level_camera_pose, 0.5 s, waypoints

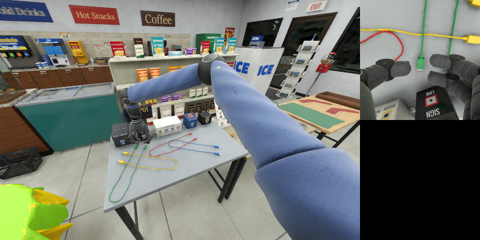R -266 597 612, 0 100 -1, -99 0 11, 26, tips 0 -25 158, 15 23 160, -15 23 160. Base. Head -14 33. Camera 686, 0 55 83, 100 0 0
R433649403500600499401500511026t500500500i500500500m500500500 B500500500 E500500

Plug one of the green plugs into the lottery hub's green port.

R433652404500600500401500511026
